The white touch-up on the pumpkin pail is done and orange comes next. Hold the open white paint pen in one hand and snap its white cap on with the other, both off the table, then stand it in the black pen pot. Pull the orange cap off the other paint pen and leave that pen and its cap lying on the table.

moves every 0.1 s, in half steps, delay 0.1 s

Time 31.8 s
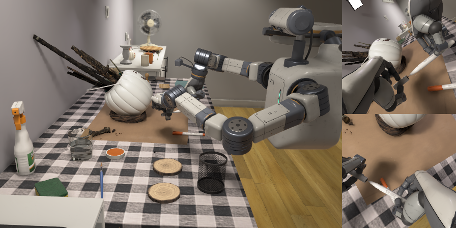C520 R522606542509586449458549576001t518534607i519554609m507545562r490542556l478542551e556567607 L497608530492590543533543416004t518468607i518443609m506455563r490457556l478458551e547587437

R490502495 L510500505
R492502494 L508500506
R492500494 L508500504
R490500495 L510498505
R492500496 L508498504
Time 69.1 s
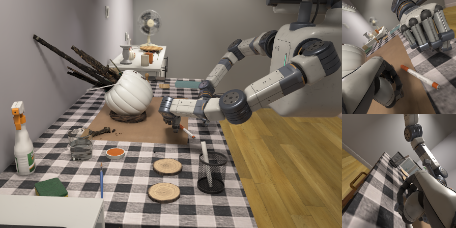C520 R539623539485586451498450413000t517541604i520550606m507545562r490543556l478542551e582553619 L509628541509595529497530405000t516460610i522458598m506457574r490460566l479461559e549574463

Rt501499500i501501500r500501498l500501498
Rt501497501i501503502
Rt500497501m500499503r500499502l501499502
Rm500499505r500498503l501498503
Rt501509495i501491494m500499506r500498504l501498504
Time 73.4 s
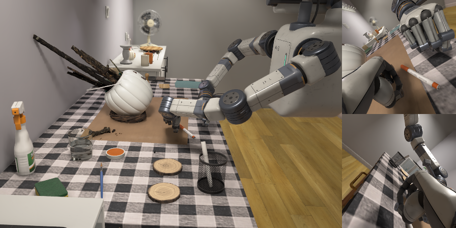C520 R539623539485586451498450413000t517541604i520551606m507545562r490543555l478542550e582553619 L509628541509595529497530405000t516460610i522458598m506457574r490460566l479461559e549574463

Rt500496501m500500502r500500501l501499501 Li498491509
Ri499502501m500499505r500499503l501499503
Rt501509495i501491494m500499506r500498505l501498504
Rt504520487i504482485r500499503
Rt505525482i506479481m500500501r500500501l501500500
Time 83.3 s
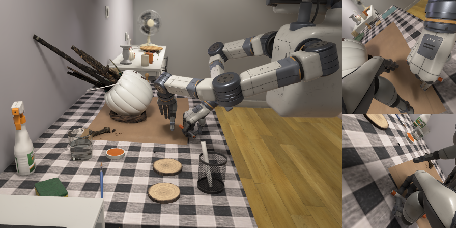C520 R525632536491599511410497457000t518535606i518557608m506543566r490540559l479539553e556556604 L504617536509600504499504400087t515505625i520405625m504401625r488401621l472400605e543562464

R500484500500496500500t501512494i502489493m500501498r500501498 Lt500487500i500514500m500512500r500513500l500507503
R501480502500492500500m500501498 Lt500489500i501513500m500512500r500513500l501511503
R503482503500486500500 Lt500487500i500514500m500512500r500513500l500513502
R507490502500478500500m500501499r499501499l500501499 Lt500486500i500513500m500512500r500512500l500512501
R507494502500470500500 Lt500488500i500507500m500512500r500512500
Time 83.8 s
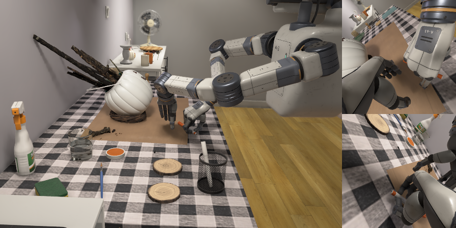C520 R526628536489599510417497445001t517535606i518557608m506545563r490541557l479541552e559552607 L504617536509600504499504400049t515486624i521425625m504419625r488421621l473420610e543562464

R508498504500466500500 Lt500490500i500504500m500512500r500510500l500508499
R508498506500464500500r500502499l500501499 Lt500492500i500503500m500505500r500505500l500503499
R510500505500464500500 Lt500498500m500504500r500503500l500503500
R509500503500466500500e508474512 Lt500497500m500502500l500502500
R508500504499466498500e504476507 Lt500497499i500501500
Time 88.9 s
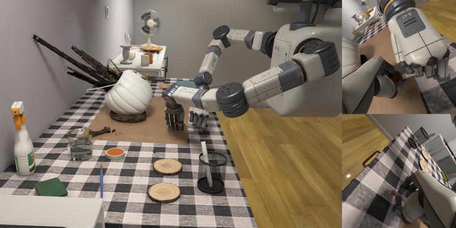C520 R534627539486599497499496400000t519537606i519557608m506545563r490542556l478542551e562538611 L512626538512599509503508400000t516449619i520444626m505451623r488453620l472448609e546568460

R511500501e508506506 L487500500t505470479i498528486m500507496r500503499e498494507
R509500501e508506504 L491500499502500499500t504476484i499525488m500505497
R507500502e508506504 L494500500t503482490i498521491m500503499r500500501l501502500
R504500501 L496500499t502489495i498517494m500501500
Lt502491496i498516494
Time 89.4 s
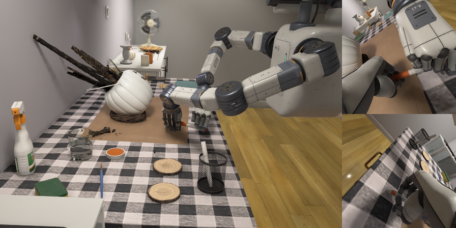C520 R535627539486599497499497400000t518537606i519557608m506545563r490542556l478542551e564540613 L510626538512599509503509400000t516448619i522444626m504452622r488454620l473450609e546568462

Ll500501500
Lt502488495
Lt502491496i498512496
Lt501497499i500504499
Lt500501500i501500500m500499500r500499500l500498500
Lt500504500i501498499m500497500r500496500l500496500
Lt500505500i500496499m500494500r500494500l500494500
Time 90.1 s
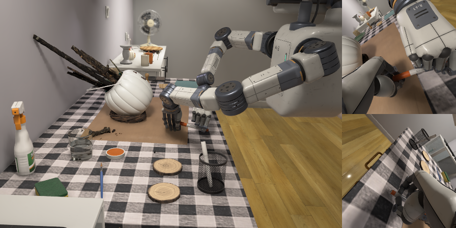C520 R535627539486599497499497400000t518537606i519557608m506545563r490542556l478542551e564540613 L510626538512599509503509400000t516450620i523442627m504451622r488453620l472449609e546568462

Lt499520503i500487499m499486502r500479502l500482500
Lt499522504i500489499m500487502r500482501
Lt499519503i499492499m500485502r500488500l500488500
Rt503525482i506474478 Lt500511501r500493500l500493500
Lt500506501m500494501
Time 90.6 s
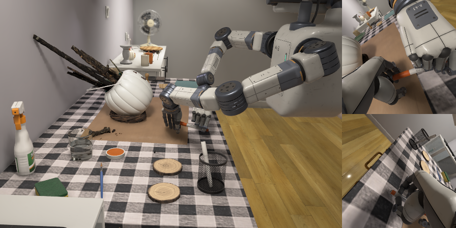C520 R535627539486599497499496400000t518537606i519557608m506545563r490542556l478542551e564540613 L510625538512599509503509400026t515472623i522430625m504433625r488433621l472431610e546568462

Li499500500
hold
hold
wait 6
L494500500
L485498499
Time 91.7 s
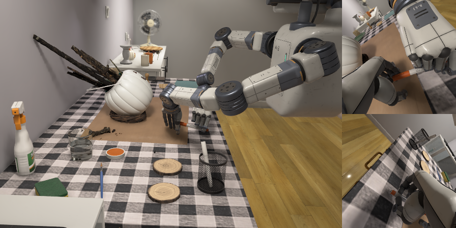C520 R535627539486599497499496400000t518537606i519557608m506545563r490542556l478542551e564540613 L509626538512599509503509400030t515476624i521430625m504431625r488430622l472429610e546567462

L474494498
L467490494
L465484488e489474518
L469476483
L477476482
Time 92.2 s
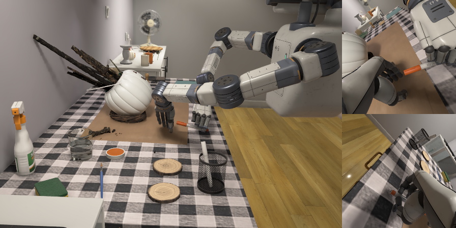C520 R535627539486599497499497400000t518537606i519557608m506545563r490542556l478542551e564540613 L501622535512599509503509400030t515476624i521430625m504431625r488430622l472429610e543563467

L486482488
L492490494
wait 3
Lt500501501i500499501
Lt500509501i499490502m501507496r500505497l501501499
Lt500521502i497477502m501522478r501521485l503514495
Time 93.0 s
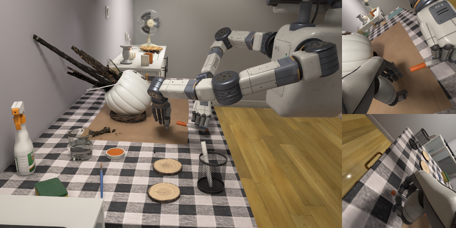C520 R535627539486599497499496400000t518537606i519557608m506545563r490542556l478542551e564540613 L499619534512599509503509400031t515477625i521429626m504431625r488430622l472429610e543561467

Lt500530499i495469498m502524461r501528467l506528480
Lt500528497i497474496m500516460r502524453l506530463
L499500498i496484496m500505474r501510460l504518458
Lm501502489r500501478l501506472
Lm501501494r500499493
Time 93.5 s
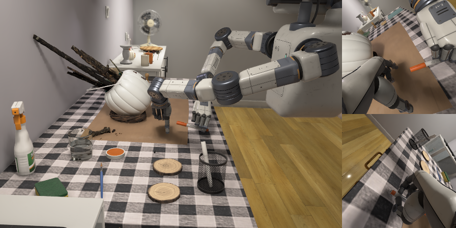C520 R535627539486599497499496400000t518537606i519557608m506545563r490542556l478542551e564540613 L499619533512599509504509400070t515510623i516394624m505456580r490461570l479462568e543561467

Lm501500495r500500498l501500498
Ll501500498
hold
Rt503524483i506474477
Ll500500499
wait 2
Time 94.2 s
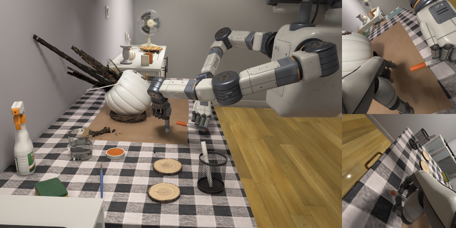C520 R535627539486599497499496400000t518537606i519557608m506545563r490542556l478542551e564540613 L499619533512599509503509400072t515512623i516394624m506456574r490460567l479461560e543561467

Ll500499499
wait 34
Rt503524484i507474476
hold
hold
hold
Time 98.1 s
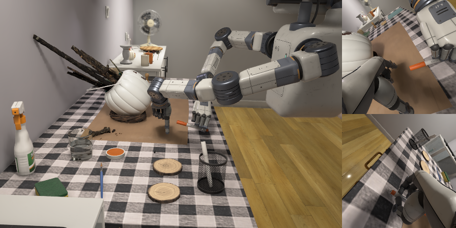C520 R535627539486599497499496400000t518537606i518557608m506545563r490542556l478542551e564540613 L499619533512599509504509400072t515512623i516394624m506456574r490460567l479461560e543561467

hold
hold
hold
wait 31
R500500500498502501500 L500500500499496496500t500490502i499506502
R500498500495504504500 L500498500499490492500t500484500i499512502
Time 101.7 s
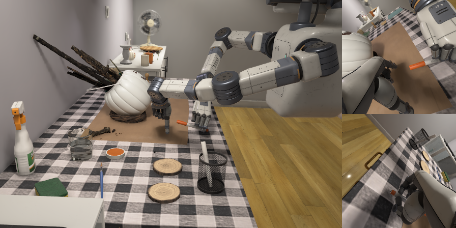C520 R535627539486599496498495400000t518537606i518557608m506545563r490542556l478542551e564540613 L499619533513599509506508401066t515508624i515397625m506456574r490460567l479461560e543561467

R500498500489506506500e523512514 L498494501500484485500t500483497
R500496500487508506500 L498492501500480479500t500488493i500512498
R498496501486508509500e533518517 L501492502498478475500t501488485i500510492
R499496498484508509500t502524485i507474475 L500492500498474473500t501490486i500511487
R501494497484510509500 L500492500498474473500t501488489i501511484
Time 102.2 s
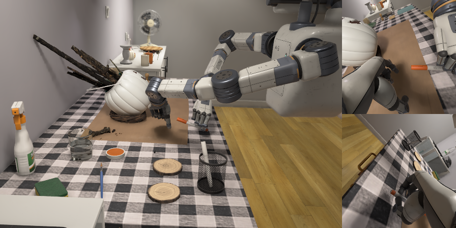C520 R535626539479597486492484402000t518537606i518557608m506545563r490542556l478542551e572544617 L499617534529595512526505403035t516486611i515416619m506456574r490460567l479461560e543560469

R499494498484510509500 L500492500498474475500t501489495i502510489
R499496498484510509500 L500492500498474475500t501493498i502510494
R500496500486510509500 L499494498498474475500i501509499
R500494500486508509500 L499494498497478478500i500505500
R499496498487506506500 L499494498498480480500i500504500
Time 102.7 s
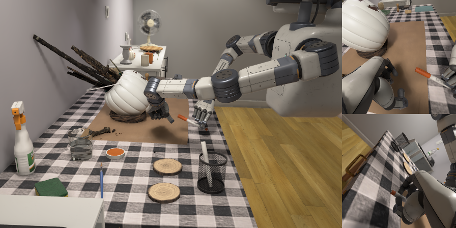C520 R534624538468591474484468407000t517537606i519557608m506545563r490542556l478542551e582550620 L500615534548585521549493413018t517476606i517431608m506456574r490460567l479461560e543560469

R499498498487506506500 L502494499498480482500
R499496498488508508500 L502496499498482482500t500499500i500501500
R500496500490508507500 L502496499498482482500i501503499r500499499l500500499
R499496498488506508500 L500494500500480481500t500498500i500501500
R499496496486508509500 L499494496499478477500t500497499i501503499m500500499
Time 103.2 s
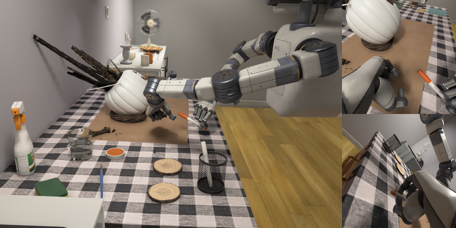C520 R534623538462586467481458411000t517537606i519557608m506545563r490542556l478542551e591557620 L501613534557577529562484423015t517475606i518434607m506456574r490460566l478461559e543560467

R499496498487508506500 L501494497498476475500t500499500i500499500m499500500l501500500
R498498501491506505500 L502494499498474475500
R498498501 L504496499498474475500t500500501i499498501m500500501e496496480
R500500500499502503500e514510498 L504498499498474473500
Re510508497 L507498502498474473500
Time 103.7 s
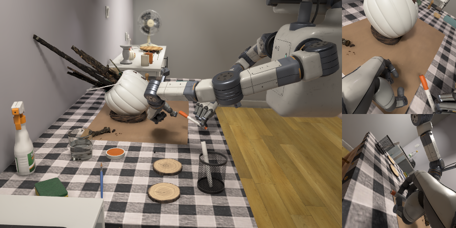C520 R534622537456582464479451415000t517537606i519557608m506545563r490542556l478542551e597562619 L502611534565563543573466440014t517474606i517433608m506456574r490459566l479461559e542560463

L510502505498474475500
L510504505498474475500
L510504505498474473500
L511504507498474473500
L511504507498476475500
